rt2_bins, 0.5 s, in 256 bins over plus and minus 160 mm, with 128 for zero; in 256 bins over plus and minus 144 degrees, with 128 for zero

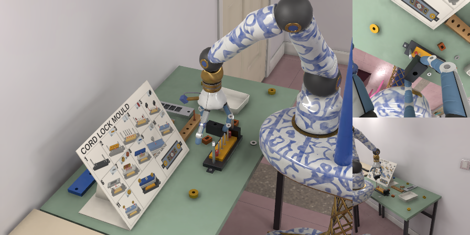R 364 144 169, 0 0 -100, 1 -100 0, 105, tips 0 -111 126, 29 14 147, -37 11 149. Base. Camera -243 1433 1209, 41 -71 -57, -88 -47 -5

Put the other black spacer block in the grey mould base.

0 129 138 119 127 129 131 93 128 128 128 128 128 128 128 128 128 128 128 128
